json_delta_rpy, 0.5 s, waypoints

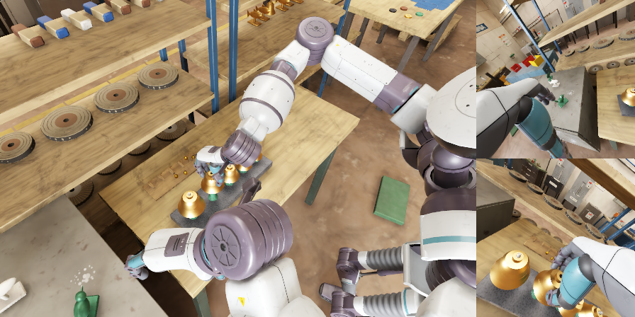R 715 7 168, 0 0 -100, 92 -39 0, 47, tips 20 23 153, 34 89 155, 8 91 155. L 594 399 437, 0 -1 -100, -97 -24 0, 119, tips 21 14 152, 30 -130 154, 6 -130 154. Base. Camera 445 544 992, 20 -61 -77, -94 -34 3

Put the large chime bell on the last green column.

{"right": {"position": {"x": -0.5, "y": 1.7, "z": -3.8}, "rotation": {"roll": -0.1, "pitch": -0.1, "yaw": -0.8}, "grip": 0.27, "thumb": {"thumb_x": 1.8, "thumb_y": 17.4, "thumb_z": -2.9}, "index": {"index_x": -1.0, "index_y": -7.9, "index_z": -2.0}, "middle": {"middle_x": -0.1, "middle_y": -9.5, "middle_z": -2.6}}, "left": {"position": {"x": -1.2, "y": 0.3, "z": -0.5}}, "base": {"forward": -0.3, "left": -0.4, "turn_left": 0.0}}
